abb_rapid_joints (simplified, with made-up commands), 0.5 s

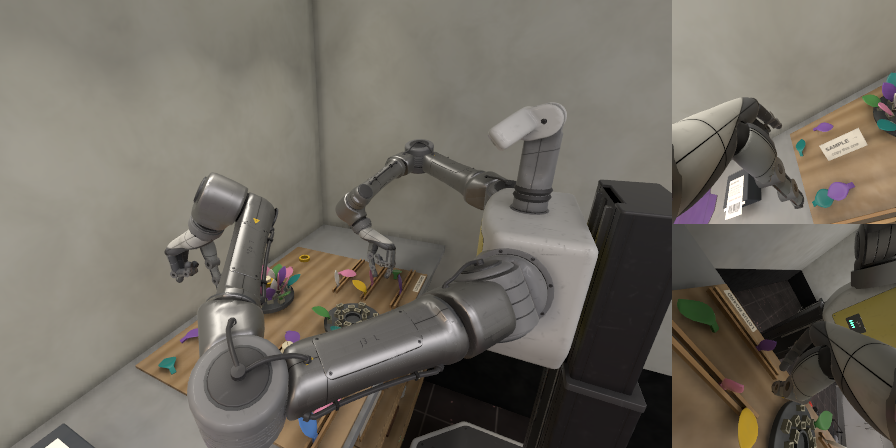R joints 89 60 -85 122 139 -79 -128, 412 -136 94, -10 34 -94, -99 -16 4, 10, tips 15 32 135, 16 68 136, 7 47 80, -11 44 71. L joints 63 70 -40 116 64 -91 61, 662 322 260, 0 0 -100, -99 -12 1, 73, tips 9 10 133, 17 -111 135, 7 -47 80, -11 -43 71. Torso joints 629. Base. Camera 101 726 641, 44 -81 -38, -88 -47 -3
T_ROB_R: MoveAbsJ [88.9,60.5,-85.5,121.9,139.3,-78.6,-127.5], v10, fine, tool0;
T_ROB_R: g_MoveTo 9.6;
T_ROB_R: Set_thumb [15.5,32.0,134.6];
T_ROB_R: Set_index [16.4,68.5,135.7];
T_ROB_R: Set_middle [6.8,47.3,80.1];
T_ROB_R: Set_ring [-10.7,43.5,71.1];
T_ROB_L: MoveAbsJ [63.3,70.0,-39.6,116.2,63.8,-90.9,61.3], v10, fine, tool0;
T_ROB_L: g_MoveTo 72.7;
T_ROB_L: Set_thumb [8.7,10.1,133.0];
T_ROB_L: Set_index [16.7,-110.7,134.8];
T_ROB_L: Set_middle [6.6,-46.8,80.3];
T_ROB_L: Set_ring [-11.0,-43.2,71.5];
Set_torso [629.3];
Set_base [0.0,0.0,0.0];

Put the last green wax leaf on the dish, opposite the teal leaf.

T_ROB_R: MoveAbsJ [86.9,71.5,-90.1,124.7,132.5,-87.7,-135.4], v300, fine, tool0;
T_ROB_R: g_MoveTo 9.8;
T_ROB_R: Set_thumb [15.0,32.1,134.6];
T_ROB_R: Set_index [16.2,69.0,135.8];
T_ROB_R: Set_middle [6.7,46.5,79.2];
T_ROB_R: Set_ring [-10.7,43.8,71.1];
T_ROB_L: MoveAbsJ [63.3,70.0,-39.7,116.0,63.8,-90.9,61.2], v10, fine, tool0;
T_ROB_L: g_MoveTo 72.9;
T_ROB_L: Set_thumb [8.8,9.9,133.1];
T_ROB_L: Set_index [16.6,-112.5,134.8];
T_ROB_L: Set_middle [6.4,-46.7,80.5];
T_ROB_L: Set_ring [-10.8,-43.0,72.1];
Set_base [0.1,0.0,0.0];
